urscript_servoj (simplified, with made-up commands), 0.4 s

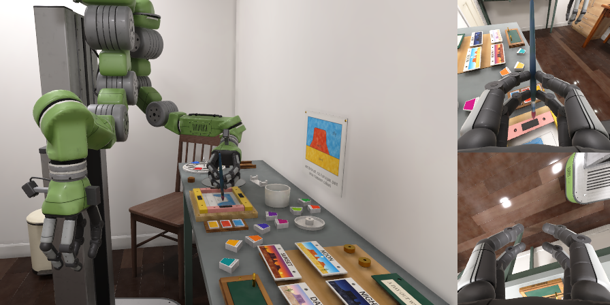R joints 85 -19 67 57 131 133 -34, 115 -595 96, 0 0 -100, 18 98 0, 30, tips 18 -23 147, 18 22 146, -18 23 147, -18 -23 147. L joints -30 -20 61 49 83 -86 36, 380 -212 128, -14 -85 -50, -99 16 0, 3, tips 19 8 146, 18 -11 145, -18 -10 146, -18 9 146. Torso joints 761. Base. Camera 381 -1184 413, 2 98 -20, 100 -2 1
right: servoj([1.4835, -0.3295, 1.1718, 0.9924, 2.2851, 2.3230, -0.5903])
right: rq_move(195)
right: set_thumb([0.018, -0.023, 0.147])
right: set_index([0.018, 0.022, 0.146])
right: set_middle([-0.018, 0.023, 0.147])
right: set_ring([-0.018, -0.023, 0.147])
left: servoj([-0.5242, -0.3413, 1.0629, 0.8614, 1.4526, -1.5052, 0.6312])
left: rq_move(248)
left: set_thumb([0.019, 0.008, 0.146])
left: set_index([0.018, -0.011, 0.145])
left: set_middle([-0.018, -0.010, 0.146])
left: set_ring([-0.018, 0.009, 0.146])
set_torso([0.761])
set_base([0.000, 0.000, 0.0000])

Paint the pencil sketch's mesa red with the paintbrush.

right: servoj([1.4832, -0.3286, 1.1707, 0.9923, 2.2856, 2.3218, -0.5893])
right: rq_move(196)
right: set_middle([-0.018, 0.022, 0.146])
right: set_ring([-0.018, -0.023, 0.146])
left: servoj([-0.3037, -0.5493, 1.1531, 0.9734, 1.5870, -1.7556, 0.6127])
left: rq_move(255)
left: set_thumb([0.018, -0.019, 0.129])
left: set_index([0.017, 0.026, 0.121])
left: set_middle([-0.019, 0.024, 0.124])
left: set_ring([-0.019, -0.026, 0.122])
